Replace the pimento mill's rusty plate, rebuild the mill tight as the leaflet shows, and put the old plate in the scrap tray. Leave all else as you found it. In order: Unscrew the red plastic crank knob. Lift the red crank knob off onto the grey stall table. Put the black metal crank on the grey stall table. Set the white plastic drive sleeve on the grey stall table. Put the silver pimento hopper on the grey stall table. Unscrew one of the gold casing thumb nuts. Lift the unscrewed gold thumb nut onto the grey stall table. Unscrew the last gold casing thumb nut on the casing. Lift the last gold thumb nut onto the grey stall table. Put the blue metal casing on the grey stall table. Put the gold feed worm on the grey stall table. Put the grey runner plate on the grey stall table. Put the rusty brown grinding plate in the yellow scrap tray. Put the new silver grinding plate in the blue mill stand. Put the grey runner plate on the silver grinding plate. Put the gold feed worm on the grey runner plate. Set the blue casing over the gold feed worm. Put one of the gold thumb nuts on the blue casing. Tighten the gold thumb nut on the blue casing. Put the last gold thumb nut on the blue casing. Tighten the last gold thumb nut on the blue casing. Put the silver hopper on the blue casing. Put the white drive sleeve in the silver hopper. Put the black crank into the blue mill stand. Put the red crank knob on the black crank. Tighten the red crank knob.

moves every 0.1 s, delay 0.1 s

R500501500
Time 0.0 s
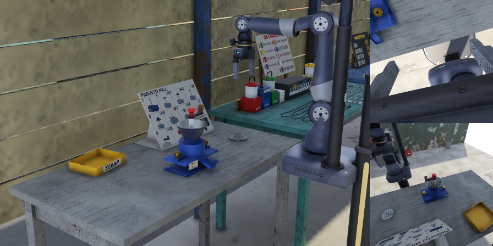C517 R565610791500600499564501577110e639547752

B500502500
B500509500
B501518500
B502527500
B502536500
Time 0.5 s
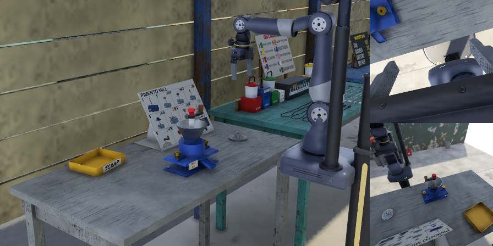C517 R561610787500600499564501577110e636547749

B502543500
B502550500
B503555500
B503560500
B503564500
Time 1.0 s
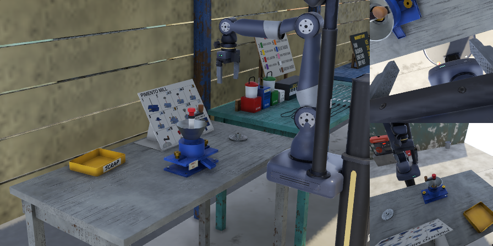C517 R543610768500600499564501577110e619547731

B504567500
B504570500
B504570500
R501500500 B503569500
B503566500
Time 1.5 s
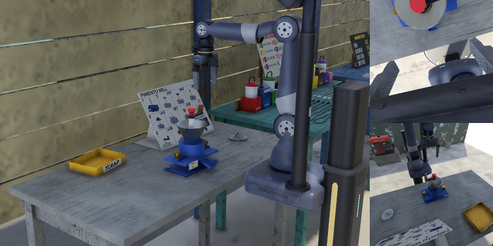C517 R518610740500600499564501577110e594547704

B503564500
B503559500
B503554500
B503548500
B502540500
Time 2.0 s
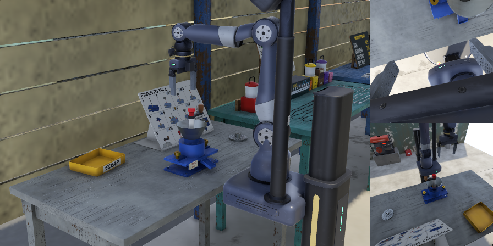C517 R496609716500600499564501577110e572547679

B502532500
B501523500
B501515500
hold
hold
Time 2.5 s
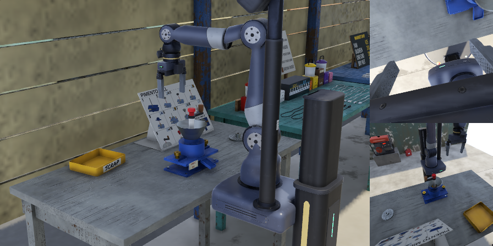C517 R487609706500600500564500577110e561547668

hold
hold
hold
R506503509500500500460
R512505520500501500460
R519507532500502500460
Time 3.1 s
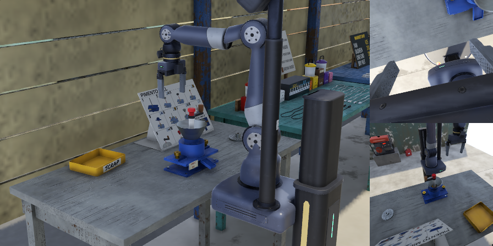C517 R488610708500600499564501577107e561547668

R525510541500502500460
R528511546500503500460
R528511546501504499468
R527511545501503499500
R526511544501503500500
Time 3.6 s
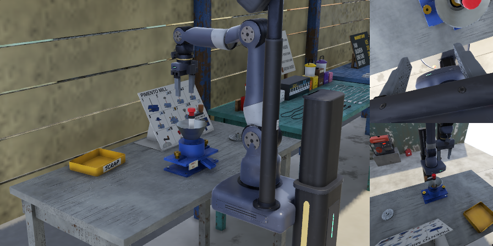C517 R500614730500600499567501574062e560548672

R521509535
R514506523
R507503512
hold
hold
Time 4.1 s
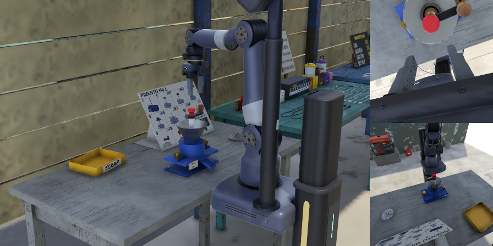C517 R510618746499600500569501572048e558549678

hold
hold
R497512505500500499500
R494524510
R491534514
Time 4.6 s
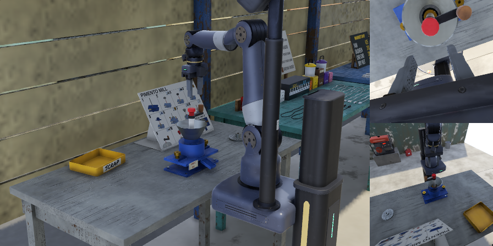C517 R509621747500600500569500572048e557549679

R491537515
R494534510
R498526503
R500517500
R501512500
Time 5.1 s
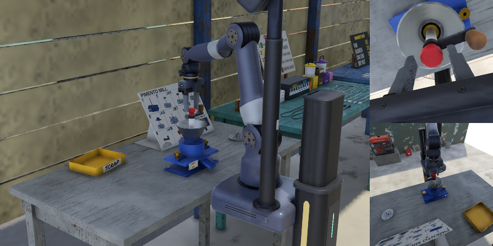C517 R505638752501600500570500572048e551552688

hold
hold
R500500500
R500501500500500500460
R500501500500500500460
R500500500500500500460
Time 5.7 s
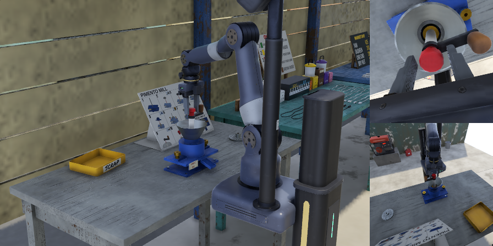C517 R505640752500600500570500572043e551552688

R500500500500500500466
hold
hold
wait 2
R500500500500479500500
R500500500500457500500
